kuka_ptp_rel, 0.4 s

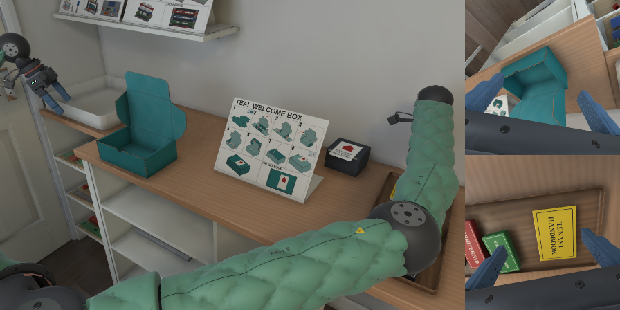R joints 98 47 -90 50 -89 98 -88, 969 -611 118, -1 2 -100, 100 3 -1, 110. L joints 113 84 -90 120 109 -81 -8, 617 436 227, 30 -36 -89, 74 67 -2, 110. Torso joints 519. Base. Camera -24 -576 661, 75 43 -51, 50 -87 1

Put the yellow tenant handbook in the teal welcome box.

R: PTP_REL {A1 -0.19, A2 -3.74, A3 -0.10, A4 -8.71, A5 -0.58, A6 -0.59, A7 -0.83}
L: PTP_REL {A1 0.07, A2 0.09, A3 0.06, A4 0.12, A5 0.02, A6 -0.04, A7 0.04}
SET_base({forward -0.2, left 0.0, turn_left -0.06})
